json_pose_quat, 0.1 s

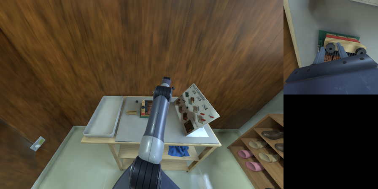R 342 -595 929, 1 0 -100, -92 38 -1, 42. Base. Camera 0 88 1566, 54 -58 -61, -73 -68 0
{"arm": {"position": [0.342, -0.595, 0.929], "rotation": [0.002, -0.555, 0.832, -0.004], "gripper": 0.042}, "base": [0.000, 0.000, 0.000]}

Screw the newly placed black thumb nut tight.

{"arm": {"position": [0.342, -0.596, 0.929], "rotation": [-0.001, -0.701, 0.714, -0.004]}}
